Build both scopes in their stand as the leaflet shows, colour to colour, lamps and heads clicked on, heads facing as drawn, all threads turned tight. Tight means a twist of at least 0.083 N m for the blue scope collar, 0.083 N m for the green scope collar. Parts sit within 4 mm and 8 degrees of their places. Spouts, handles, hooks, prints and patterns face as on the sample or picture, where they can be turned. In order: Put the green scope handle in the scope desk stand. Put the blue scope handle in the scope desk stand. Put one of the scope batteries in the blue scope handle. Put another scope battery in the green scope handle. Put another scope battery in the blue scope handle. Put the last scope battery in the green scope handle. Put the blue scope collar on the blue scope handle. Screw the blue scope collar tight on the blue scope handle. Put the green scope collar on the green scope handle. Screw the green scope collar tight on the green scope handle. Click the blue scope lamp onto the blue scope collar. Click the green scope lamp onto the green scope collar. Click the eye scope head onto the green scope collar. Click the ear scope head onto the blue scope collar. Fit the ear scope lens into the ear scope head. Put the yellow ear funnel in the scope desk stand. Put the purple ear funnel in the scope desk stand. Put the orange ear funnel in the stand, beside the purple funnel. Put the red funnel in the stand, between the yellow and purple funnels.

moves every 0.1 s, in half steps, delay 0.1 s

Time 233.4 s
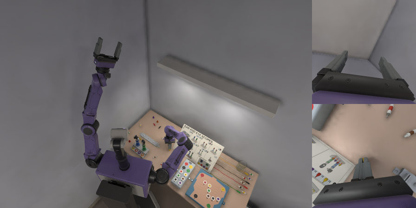C547 R531888461505594466401500485003e553787416 L447604446540412527570548553094e397728409

R395470465500468500500e471470513
R398480466500468500500e468480517
R418488473500474500500
R441494479498482501500
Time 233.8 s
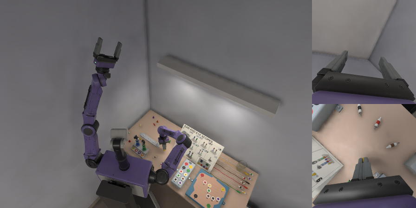C547 R515883456511594468405500469003e548783418 L447604446540412527570548553094e398728409

R467496488
hold
R495498498500498500500
hold
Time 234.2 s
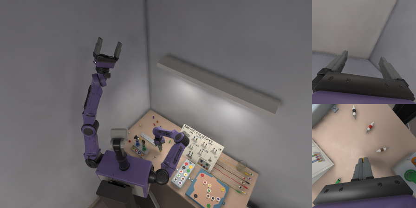C547 R510883454513594468407500463003e546782419 L447604446540412527570548553094e398728409

hold
B501500501
B509500510
B524501526
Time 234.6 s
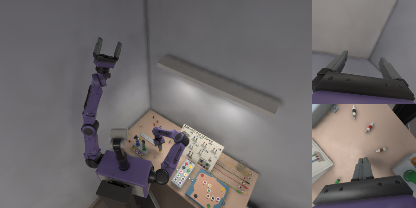C547 R509882454513594468407500463003e546782420 L447604445540412527570548553094e398728409

R498502505 B540502544
B549503554
L493506529 B550503554
R497502504 B544502548
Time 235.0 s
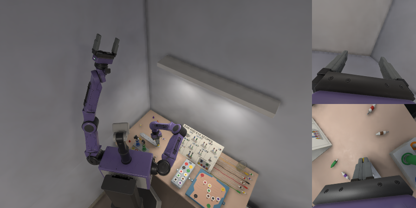C547 R502882475516594470412500453003e542782444 L441604459537412531563548560094e395728418

B531502534
B514501517
R503494489 L507494474
hold
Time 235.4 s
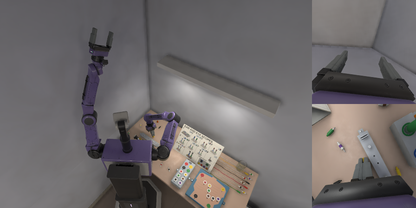C547 R491883495520594471417500444003e535782468 L431604474533413535557548567094e392728426

hold
hold
hold
hold
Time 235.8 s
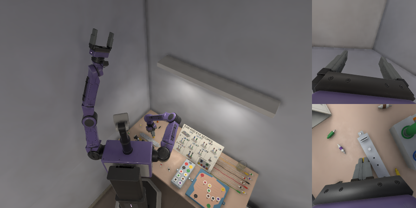C547 R492882493519594472417500444003e535782467 L433604471534412535557548567094e392728426

hold
hold
hold
hold
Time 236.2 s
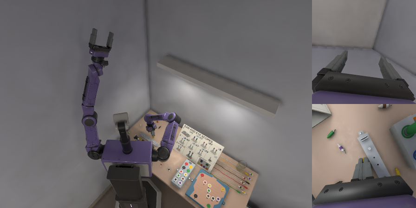C547 R492882493519594472417500444003e535782467 L433604471533412535557548567094e392728426

hold
hold
hold
R502478499
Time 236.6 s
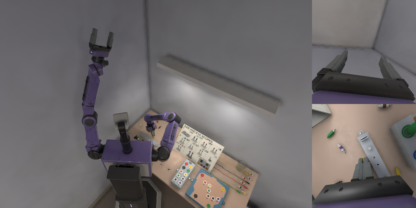C547 R492882493519594471417500444003e535782467 L433604472533412535557548567094e392728426

R500452500
R496416497
R489392492500496500500e512438476
R469382480500490500500e500436475
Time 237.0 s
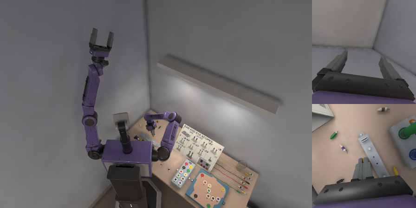C547 R492876493519594472417500444003e536778466 L433604472533412535557548566094e392728426

R446388467497482499500
R423408452497474499500
R407426443497468499500
R398440439500464500500e436462498
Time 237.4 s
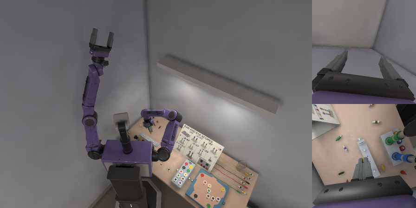C547 R485858489521594473422500438003e535767462 L433604472534412535557548566094e392728426

R393446434500464500500e430470501
R391448435500462500500e425474499
R391450435500462500500e419474497
R390452434498462501500e415478493
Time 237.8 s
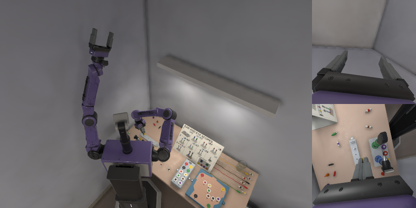C547 R468848479527594479436501423003e523761462 L433604472534412535557548567094e392728426

R390464434498464501500e412486492
R399500440498466501500e412504501
R415542450500472500500e415528511
R443586465500480500500e432550522
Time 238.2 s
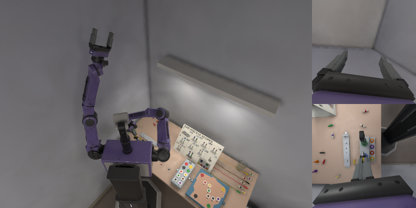C547 R450843469531594484454500411003e509758461 L433604472533412535557548567094e393728425

R468616483
R488634495
R497638499e472578528
R500630500
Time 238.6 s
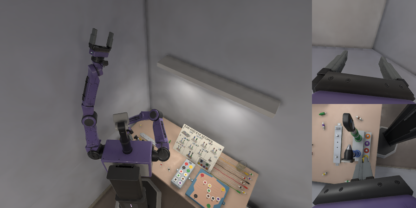C547 R443858464533593487462500408003e498767464 L433604472534412535557548567094e392728426

R502614499
R503588501
R503564501501500502500
R500538500
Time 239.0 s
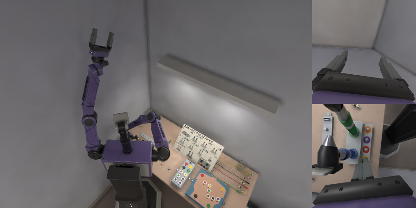C547 R443878464533594487462500408003e494779467 L433604472534412535557548566094e392728426

hold
R500506500
hold
hold
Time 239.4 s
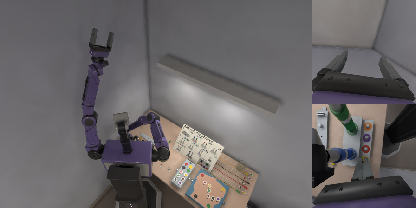C547 R443882464532594487462500408003e493781468 L433604472534412535557548567094e392728426

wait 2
R500502500
R500506500
R500510500e505512504
R500512500
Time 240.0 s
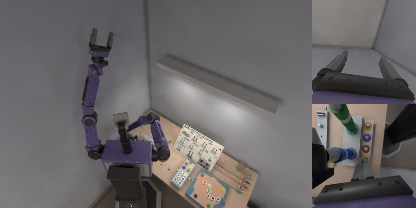C547 R443883464532594487462500408003e493782468 L433604472534412535557548567094e392728426

R500514500
R499514498
R499514498501500502500
R500514500
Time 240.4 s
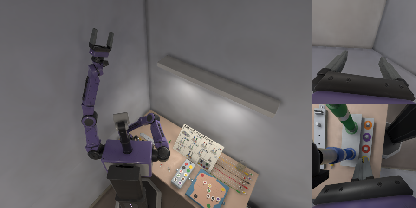C547 R443885464532594487462500408003e493784468 L433604472534412535557548566094e392728426

hold
R500506500
hold
hold
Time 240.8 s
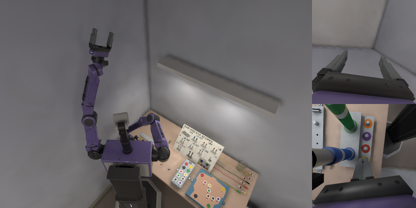C547 R443887464531594487462500408003e493785469 L433604472534412535557548566094e392728426

hold
R500500500500500500517
hold
hold
hold
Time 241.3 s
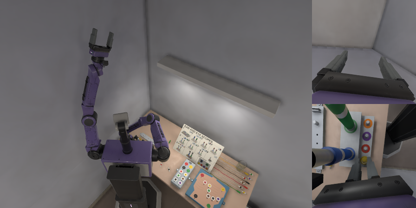C547 R443887464531594487462500408020e493785469 L433604472534412535557548567094e392728426

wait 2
R500478500
R501456506
R503442539502506508500
R506444576506510515500e556474507
R507462612509514522500e567494512
